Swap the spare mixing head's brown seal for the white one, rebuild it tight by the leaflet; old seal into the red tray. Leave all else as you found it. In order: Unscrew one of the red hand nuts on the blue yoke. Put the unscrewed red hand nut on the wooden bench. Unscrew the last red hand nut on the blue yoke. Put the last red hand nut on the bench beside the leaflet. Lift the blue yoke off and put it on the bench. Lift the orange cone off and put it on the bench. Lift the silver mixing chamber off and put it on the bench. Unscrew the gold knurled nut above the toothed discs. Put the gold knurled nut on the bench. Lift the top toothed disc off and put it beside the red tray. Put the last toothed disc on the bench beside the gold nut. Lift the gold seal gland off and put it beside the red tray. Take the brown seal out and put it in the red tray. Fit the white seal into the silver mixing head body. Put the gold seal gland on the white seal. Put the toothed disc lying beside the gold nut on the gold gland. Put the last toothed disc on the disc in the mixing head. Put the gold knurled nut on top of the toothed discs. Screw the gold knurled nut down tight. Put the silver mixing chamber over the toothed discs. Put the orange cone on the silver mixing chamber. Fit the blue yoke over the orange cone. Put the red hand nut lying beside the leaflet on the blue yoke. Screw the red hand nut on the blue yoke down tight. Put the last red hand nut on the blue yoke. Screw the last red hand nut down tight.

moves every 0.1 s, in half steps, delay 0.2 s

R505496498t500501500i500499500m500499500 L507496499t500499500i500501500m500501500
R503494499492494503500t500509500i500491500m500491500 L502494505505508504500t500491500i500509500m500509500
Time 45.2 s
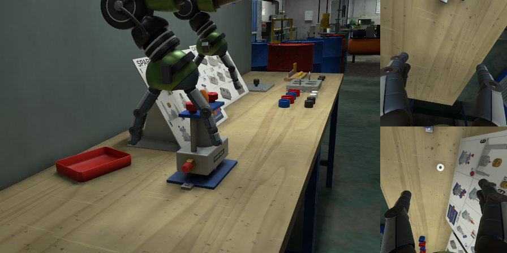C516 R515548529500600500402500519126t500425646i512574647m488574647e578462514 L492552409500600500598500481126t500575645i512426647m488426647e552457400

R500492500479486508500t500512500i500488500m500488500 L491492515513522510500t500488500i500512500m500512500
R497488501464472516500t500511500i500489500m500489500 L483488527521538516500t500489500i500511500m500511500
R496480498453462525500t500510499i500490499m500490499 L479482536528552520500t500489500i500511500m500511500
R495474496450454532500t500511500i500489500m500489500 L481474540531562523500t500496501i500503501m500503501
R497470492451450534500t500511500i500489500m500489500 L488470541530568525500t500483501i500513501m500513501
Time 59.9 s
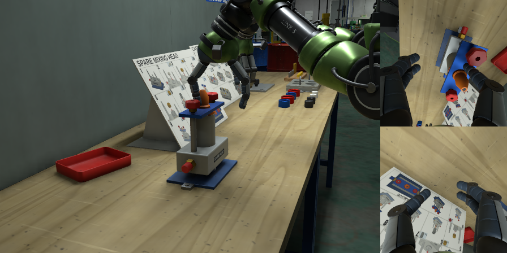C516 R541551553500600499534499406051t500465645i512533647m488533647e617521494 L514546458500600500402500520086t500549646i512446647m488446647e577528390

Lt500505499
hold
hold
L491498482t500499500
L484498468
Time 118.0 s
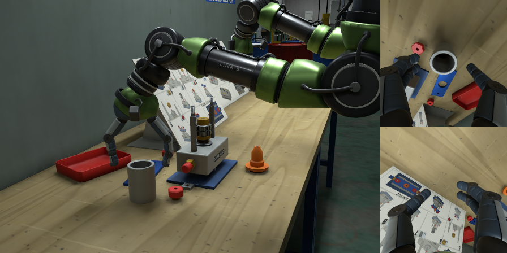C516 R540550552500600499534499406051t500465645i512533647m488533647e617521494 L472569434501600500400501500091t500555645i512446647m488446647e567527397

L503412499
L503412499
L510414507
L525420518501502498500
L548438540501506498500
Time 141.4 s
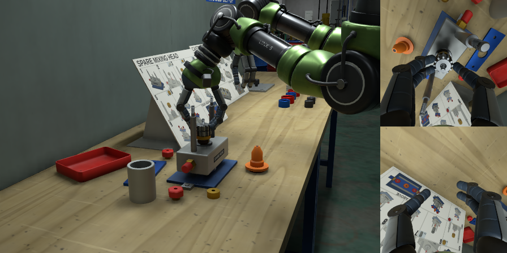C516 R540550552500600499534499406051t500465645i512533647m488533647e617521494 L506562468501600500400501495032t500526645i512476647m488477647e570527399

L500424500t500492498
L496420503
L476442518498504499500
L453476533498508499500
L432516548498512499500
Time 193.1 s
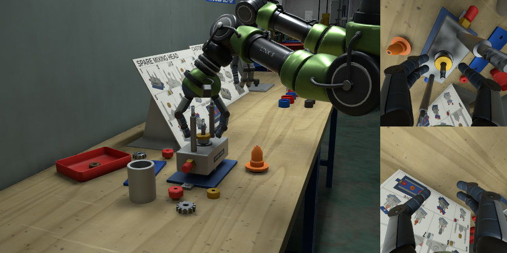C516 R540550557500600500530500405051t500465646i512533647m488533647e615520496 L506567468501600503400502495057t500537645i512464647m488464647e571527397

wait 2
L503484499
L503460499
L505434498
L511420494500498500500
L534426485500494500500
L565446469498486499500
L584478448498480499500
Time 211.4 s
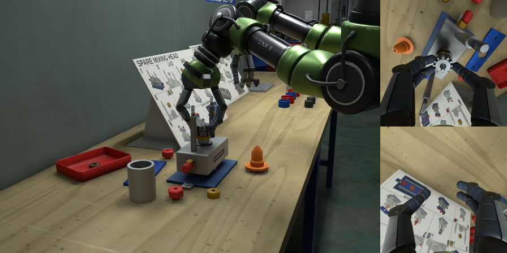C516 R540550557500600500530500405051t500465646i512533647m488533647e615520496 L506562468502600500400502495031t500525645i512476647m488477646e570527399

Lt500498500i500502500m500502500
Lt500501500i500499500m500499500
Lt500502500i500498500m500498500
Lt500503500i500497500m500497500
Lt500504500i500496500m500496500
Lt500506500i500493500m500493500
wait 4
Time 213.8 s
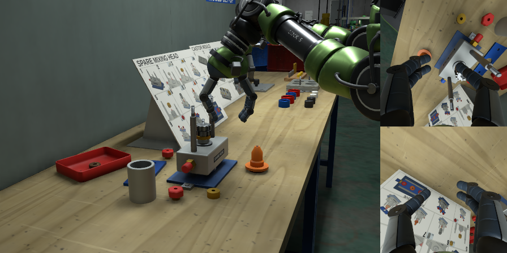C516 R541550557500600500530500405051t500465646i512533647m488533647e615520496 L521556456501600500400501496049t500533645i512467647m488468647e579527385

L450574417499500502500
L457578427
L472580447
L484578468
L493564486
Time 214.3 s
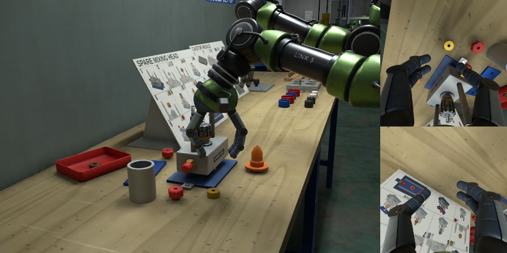C516 R540550557500600500530500405051t500465646i512533647m488533647e615520496 L512571438502600500400502495049t500533645i512467647m488468647e590525378

L498546495
L501524498
hold
L503502499
hold
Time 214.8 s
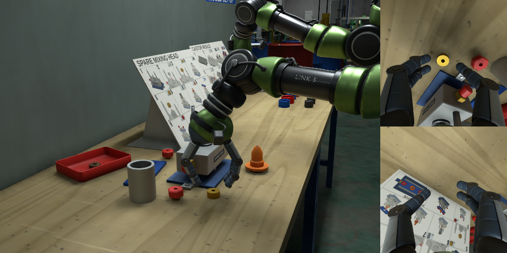C516 R540550557500600500530500405051t500465646i512533647m488533647e615520496 L510584434501600500400501495049t500533645i512467647m488468647e592525378

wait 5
L500498500
hold
L500500500
hold
hold
hold
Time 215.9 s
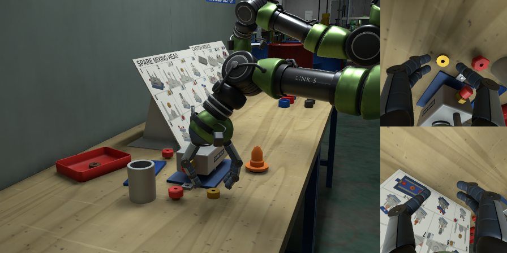C516 R540550557500600500530500405051t500465646i512533647m488533647e615520496 L510584434501600500400501495049t500533645i512467647m488468647e592525378

L503510499t500497501i500505500m500504500
L503522499t500496501m500505500
L503530499t500495501i500505500m500505500
L500528500t500495500i500506500m500505500
L500518500t500494500i500505500m500505500
Lt500494500i500505500m500505500
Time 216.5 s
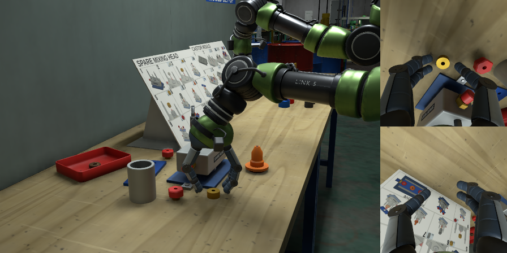C516 R540550557500600500530500405051t500465646i512533647m488533647e615520496 L510588434501600500400501495041t500530646i512471647m488471647e592525378

Lt500494500i500506500m500505500
Lt500494500i500506500m500505500
Lt500494500i500506500m500505500
Lt500494500i500506500m500505500
Lt500494500i500506500m500505500
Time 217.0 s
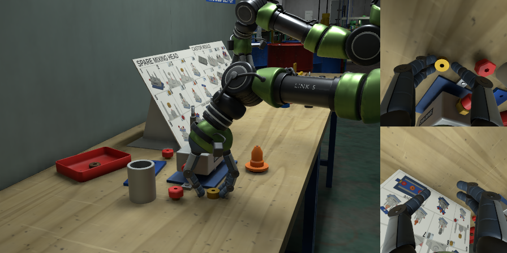C516 R540550557500600500530500405051t500465646i512533647m488533647e615520496 L509589434501600500400501495027t500523646i512479647m488478647e592525378

Lt500499499i500501499m500506499
Lt500496498i500503498m500502499
L505498498t500492497i500505498m500503498
L506472501t500489497i500508498m500505498
L510440507500498500500t500489497i500508498m500506498
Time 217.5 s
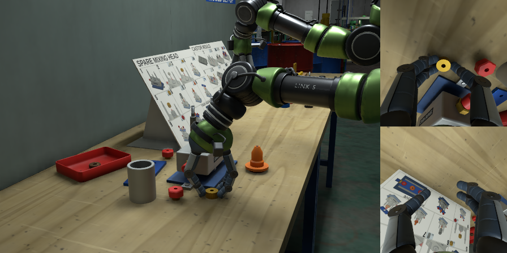C516 R540550557500600500530500405051t500465646i512533647m488533647e615520496 L510589434500600500400500495021t500521646i512482647m488483647e592525378

L519412526500496500500i500509497m500507498
L531402547500492500500
L541400568500490500500
L550402578501488498500
L552404586501488498500
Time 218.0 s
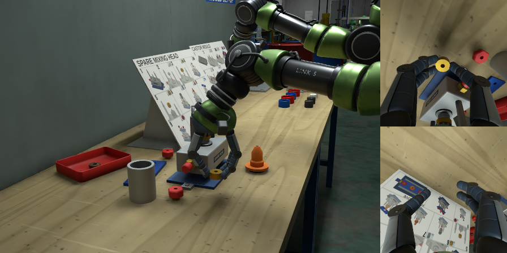C516 R540550557500600500530500405051t500465646i512533647m488533647e615520496 L512577438500600500400500493019t500519645i512482647m488483646e590525377

L547408588501486498500
L515418591501486498500
L476434588501484498500
L439458575501486498500
L423478557498488499500
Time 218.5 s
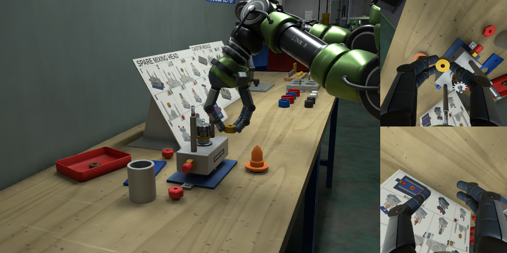C516 R540550557500600500530500405051t500465646i512533647m488533647e615520496 L521558456500600501401500484019t500519645i512482647m488483646e578527386

L430492536500492500500
L450496521500494500500
L474498508
L490498502
hold
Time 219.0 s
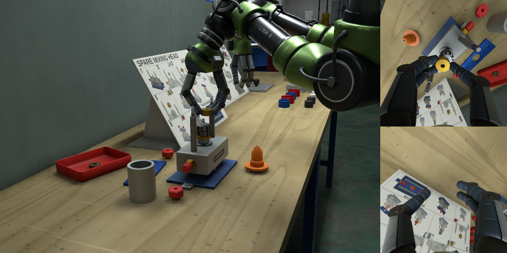C516 R540551558500600500530500405051t500465646i512533647m488533647e615520496 L507552468501600500403501476019t500519645i512482647m488483646e568527404

hold
hold
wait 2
L503500499
L503502499499500497500
L500508500
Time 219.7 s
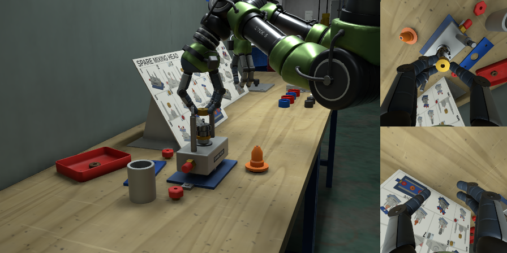C516 R540550558500600500530500405051t500465646i512533647m488533647e615520496 L506552468501600500403501475019t500519645i512482647m488483646e567527405

L500512500499500497500
L501516498
L501516498
L501516498
L501514498500502500500
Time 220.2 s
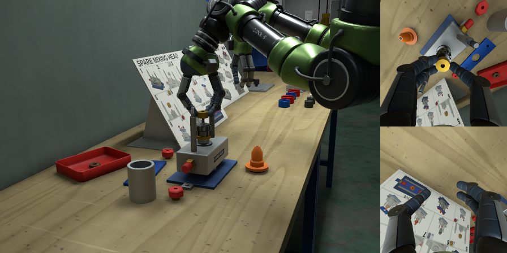C516 R540550557500600500530500405051t500465646i512533647m488533647e615520496 L506554468503600500403503475019t500519645i512482647m488483646e567527405

L503508499500516500500
L503504499500532500500
L503500499500542500500
L501500498500546500500
L501500498500548500500
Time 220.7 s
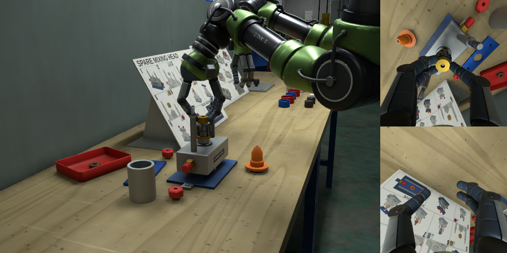C516 R540550557500600500530500405051t500465646i512533647m488533647e615520496 L506557468503600499402503483019t500519645i512482647m488483646e568527403

L501500498502548501500
L503500499502548501500
L503498499502548501500
L503498499500548500500
L501500498500544500500
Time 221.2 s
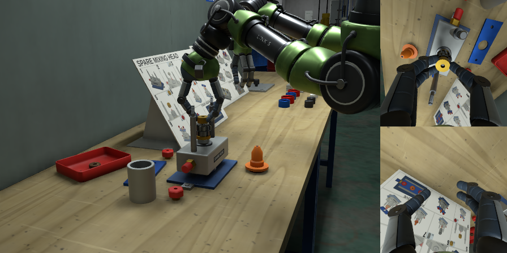C516 R540550558500600500530500405051t500465646i512533647m488533647e615520496 L506557469503600498402503518019t500519645i512482647m488483646e570527399

L501500498500530500500
L501498498502516501500
hold
hold
hold
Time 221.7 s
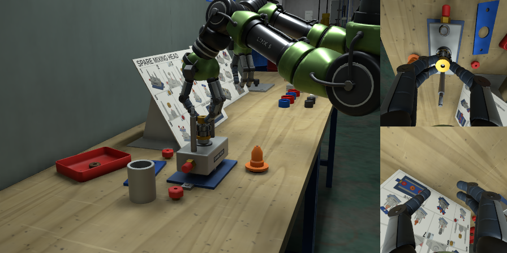C516 R540550558500600500530500405051t500465646i512533647m488533647e615520496 L506557469502600498410503544019t500519645i512482647m488483646e571527397

L501500498t500496499i500505499m500504499
Lt500501500i500501500m500501500
Lt500502500i500498500m500499500
Lt500503500i500497500m500497500
Lt500503500i500496500m500496500
Lt500507500i500492500m500492500
Lt500515500i500485500m500484500
Lt500521500i500479500m500478500
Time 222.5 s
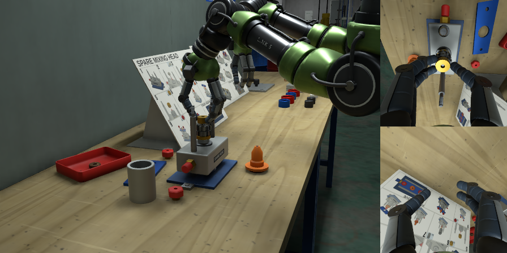C516 R540550557500600500530500405051t500465646i512533647m488533647e615520496 L506557468502600498411502545025t500522646i512479647m488480647e572527397

Lt500526500i500474500m500474500
Lt500521499i500479499m500479499
Lt500513499
hold
Lt500502500m500497500
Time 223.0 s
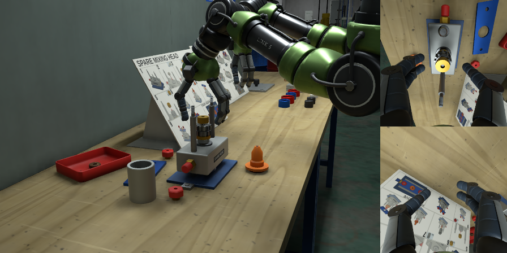C516 R540550557500600500530500405051t500465646i512533647m488533647e615520496 L506557468502600498411502545081t500550646i512452648m488452647e572527397

hold
L510498489502498501500
L525498470503494504500
L538498452505492504500
L545498442503490504500
L542498453502490501500
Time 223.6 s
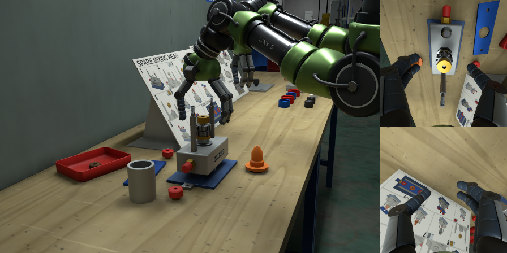C516 R540550558500600500530500405051t500465646i512533647m488533647e615520496 L507557467501600499410502544093t500556645i512446646m488445647e573528395

L531500481500490500500
L519500511498490499500
L510500536498490499500
L509500546500490500500
L522500548500490500500
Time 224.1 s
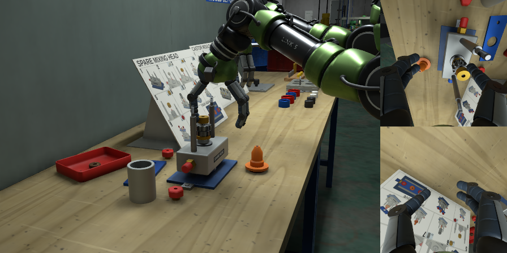C516 R540550557500600500530500405051t500465646i512533647m488533647e615520496 L515557460500600500407500537093t500556645i512446646m488445647e579527386

L535498538500492500500t500497500
L544498523500492500500t500496501
L546498501501492498500t500495501
L540500481501490498500t500494501
L525500465500490500500t500493501
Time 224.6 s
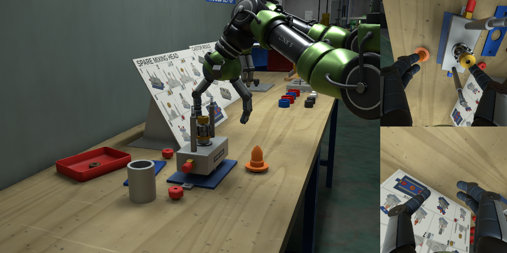C516 R540550558500600500530500405051t500465646i512533647m488533647e615520496 L519557469500600500405500530096t500559645i512446646m488445647e575528391

L509502453500490500500
L490502451498488499500
L473502459500486500500
L462500478t500504500
L459500498500494500500t500506499
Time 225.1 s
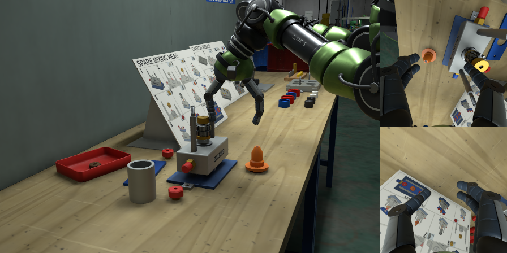C516 R541550558500600500530500405051t500465646i512533647m488533647e615520496 L524557464500600501403500524086t500549646i512446646m488445647e579527385

L465500519t500506499
L476498537t500508499
L491498547t500507499
L511498552t500504499
L528498539
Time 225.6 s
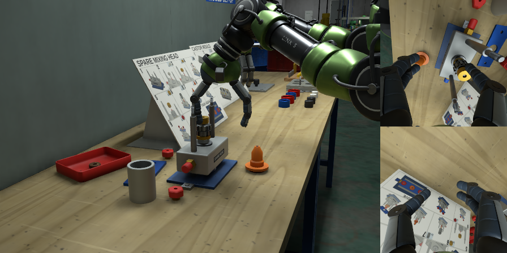C516 R540550557500600500530500405051t500465646i512533647m488533647e615520496 L516558462500600500402500519091t500554646i512446646m488445647e577527389

L541498521t500499500
L544498501t500497501
L540500481t500496501
L526500463t500494501
L510502450t500493501
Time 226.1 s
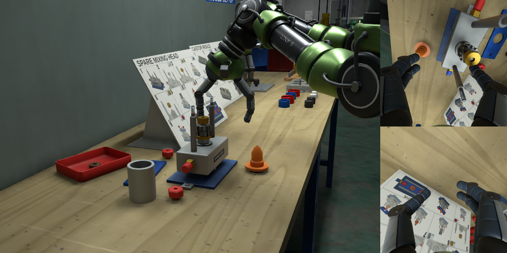C516 R540550558500600500530500405051t500465646i512533647m488533647e615520496 L521557470500600500402500520098t500561644i512446646m488445647e575528392

L491502443t500495501
L473504445
L460500468
L454500494t500506500
L460500519t500506499
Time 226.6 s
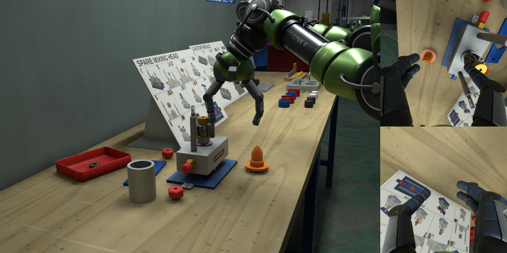C516 R541550558500600500530500405051t500465646i512533647m488533647e615520496 L523557462500600501402500521086t500549646i512446646m488445647e579527385

L473500538t500507499
L491498547t500507499
L512498550t500504500
L529498538
L541500521t500499500
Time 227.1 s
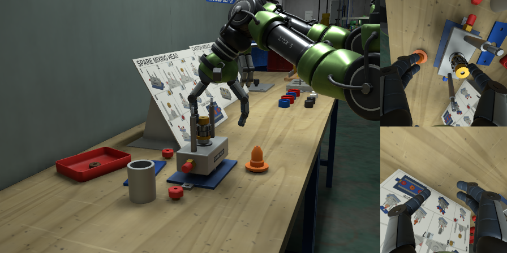C516 R540550557500600500530500405051t500465646i512533647m488533647e615520496 L515558465500600500402500519095t500558645i512446646m488445647e576528391

L542498500t500497500
L538498480t500496500
L526500463t500494501
L510500450t500493501
L491500443t500495501
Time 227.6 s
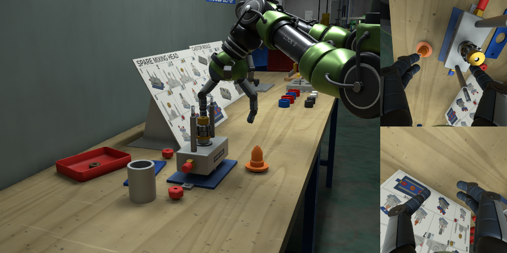C516 R540550558500600500530500405051t500465646i512533647m488533647e615520496 L522558470500600501402500520098t500560645i512446646m488445647e575528391

L473502445t500499500
L460502468t500504500
L454502494t500505499
L460500519t500506499
L473498538t500507499
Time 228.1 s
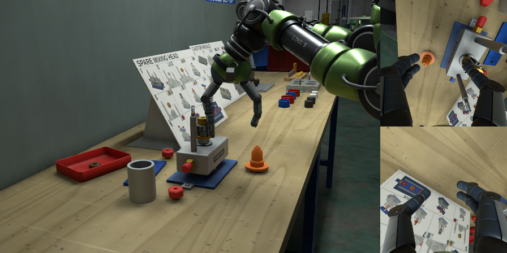C516 R541550557500600500530500405051t500465646i512533647m488533647e615520496 L521558461500600501402500521087t500550646i512446646m488445647e579527385

L491498547t500507499
L512498550t500504499
L520498538t500501500
L518498519t500498500
L508498506t500497501
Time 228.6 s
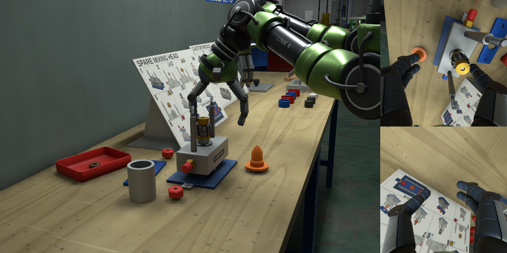C516 R540550557501600500530500405051t500465646i512533647m488533647e615520496 L516558467500600500402500519096t500559645i512446646m488445647e575528392

Lt500497501
Lt500497501
Lt500496501
hold
Lt500496500
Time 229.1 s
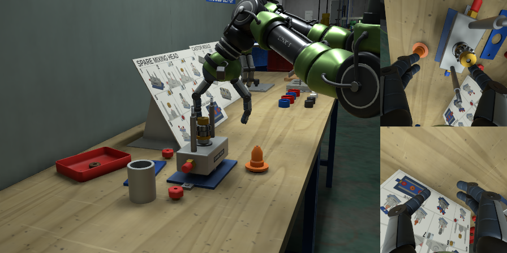C516 R540550557500600500530500405051t500465646i512533647m488533647e615520496 L518558470500600501402500520095t500558645i512446646m488445647e574528393

L504500497
hold
hold
Lt500496501
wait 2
L519500498
L533500496t500495500
L541500484
L536500470t500494501
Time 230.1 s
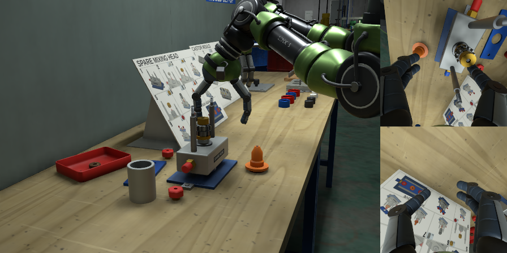C516 R540550557500600500530500405051t500465646i512533647m488533647e615520496 L518558470500600501402500520094t500557645i512446646m488445647e574528393

L521500455
L503500446
L482500450
L468500465t500503499
L459500488t500504499
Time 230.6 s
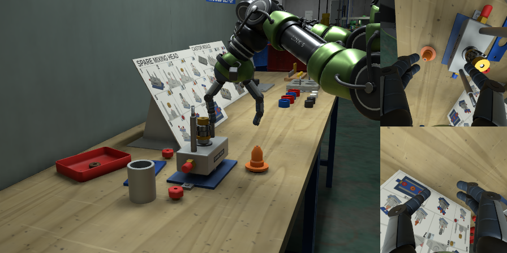C516 R541550558500600500530500405051t500465646i512533647m488533647e615520496 L524558465500600501402500521087t500550646i512446646m488445647e578527386

L459500507t500505499
L469498528t500506499
L483498541t500507499
L499496539
L513498533t500502500
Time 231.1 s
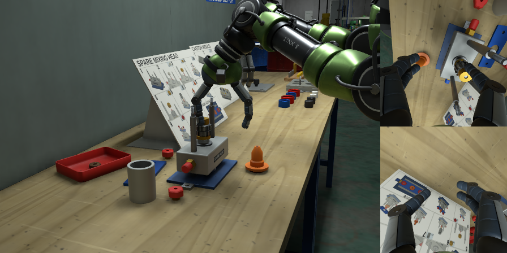C516 R540550557500600500530500405051t500465646i512533647m488533647e615520496 L517559461500600500402500519089t500552646i512446646m488445647e578527388

L523498526
L523500526t500498501
L503498528t500495501
L476498518t500493501
L462498473
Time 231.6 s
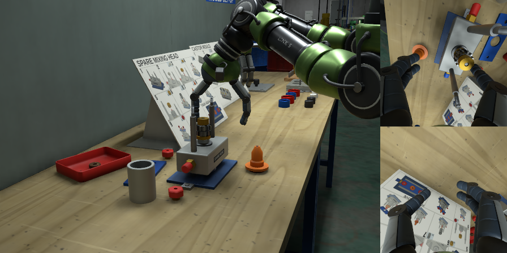C516 R540550558500600500530500405051t500465646i512533647m488533647e615520496 L518558469500600501402500520099t500561644i512446646m488445647e575528392

L467500429t500498500
L502500426
L532498455
L534498498
L518500524
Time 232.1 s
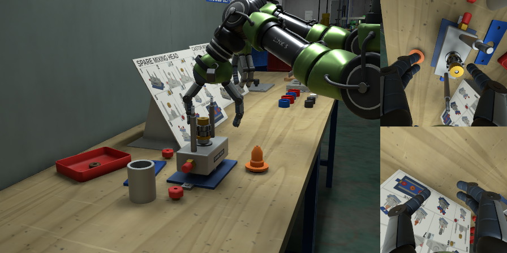C516 R540551558500600500530500405051t500465646i512533647m488533647e615520496 L513558463500600501402500520092t500555645i512446646m488445647e576528390

L505500537
L507500541
L516498541t500496501
L521498536t500493501
L503498532t500492502
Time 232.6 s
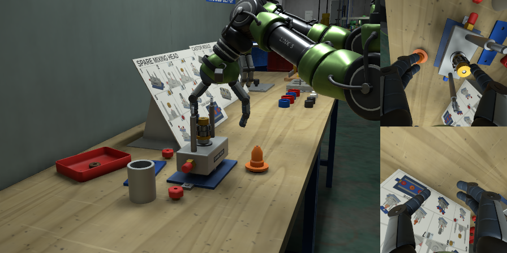C516 R540550557501600500530500405051t500465646i512533647m488533647e615520496 L516559465500600500402500519098t500561644i512446646m488445647e576528391

L478498518t500491501
L462498473t500493501
L468500428t500499500
L500500425t500502500
L530500454t500503500
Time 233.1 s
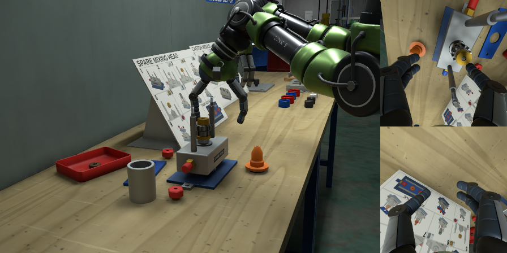C516 R541550558500600500530500405051t500465646i512533647m488533647e615520496 L515558470500600500402500520090t500553646i512446646m488445647e573528395

L534498498
L519498525
L505498537
L505498542t500499500
L515498543t500496500
